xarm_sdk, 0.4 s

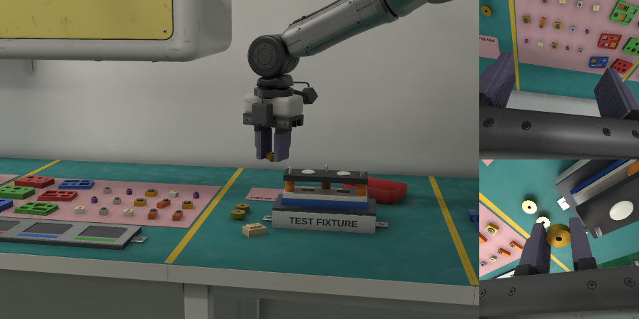R 482 -146 121, 0 0 -100, -40 -92 0, 25. L 448 107 295, 0 0 -100, 0 100 0, 94. Base. Camera -658 -294 369, 96 18 -22, 18 -98 0
right.set_servo_cartesian([481.9, -146.3, 120.5, -179.9, 0.1, -23.3])
right.set_gripper_position(228)
left.set_servo_cartesian([447.7, 106.6, 294.5, 180.0, 0.0, -180.0])
left.set_gripper_position(850)
base.move(0.0, 0.0, 0.0)

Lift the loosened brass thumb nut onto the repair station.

right.set_servo_cartesian([496.3, -129.6, 102.9, -179.9, 0.2, -72.9])
right.set_gripper_position(140)
left.set_servo_cartesian([447.7, 106.4, 295.0, 180.0, 0.0, -180.0])
